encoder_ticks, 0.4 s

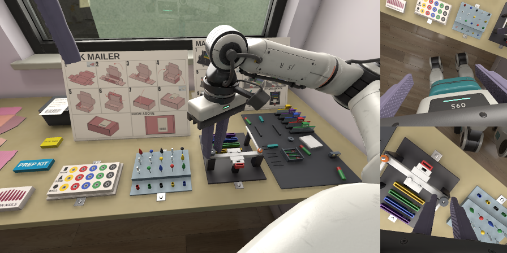R joints 88 63 -72 124 -82 104 61, 363 -263 79, 0 0 -100, -1 100 0, 27. L joints 156 11 -104 76 -27 106 -114, 304 27 386, 0 0 -100, 0 -100 0, 128. Torso joints 223. Base. Head -33 40. Camera 141 -47 418, 64 -42 -64, -55 -84 0
3044,2768,1230,3458,1118,3228,2742,27,3819,2175,864,2913,1735,3259,753,128,223,0,0,2048,1670,2504

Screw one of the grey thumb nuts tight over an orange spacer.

3040,2769,1239,3459,1119,3230,2126,27,3820,2174,865,2909,1736,3262,752,128,222,0,0,2048,1671,2503
